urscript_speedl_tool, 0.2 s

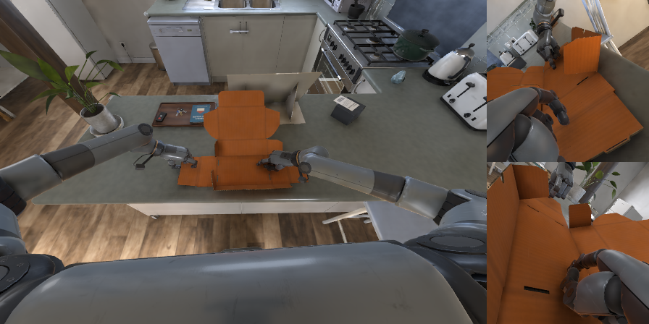R 130 652 384, -19 98 10, -87 -21 45, 0, tips 35 77 94, 29 109 121, 6 40 65, -13 37 59. L -254 629 380, 14 99 2, -98 14 -12, 30, tips 17 -14 109, 27 -77 109, 6 -44 75, -13 -40 67. Base. Head -4 57. Camera 650, 0 84 54, 100 0 0

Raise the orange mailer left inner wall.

speedl(in_tool([0.000, 0.000, 0.000, 0.00, 0.00, 0.00]), a=5) # right
rq_move(255) # right
set_thumb([0.000, 0.000, 0.000]) # right
set_index([0.000, 0.000, 0.000]) # right
set_middle([0.000, 0.000, 0.000]) # right
set_ring([0.000, 0.000, 0.000]) # right
speedl(in_tool([0.003, -0.024, -0.061, 0.00, 0.00, 0.00]), a=5) # left
rq_move(182) # left
set_thumb([0.000, 0.000, 0.000]) # left
set_index([0.000, 0.000, 0.000]) # left
set_middle([0.000, 0.000, 0.000]) # left
set_ring([0.000, 0.000, 0.000]) # left
set_base([0.000, 0.000, 0.00])
set_head([0.00, 0.00])
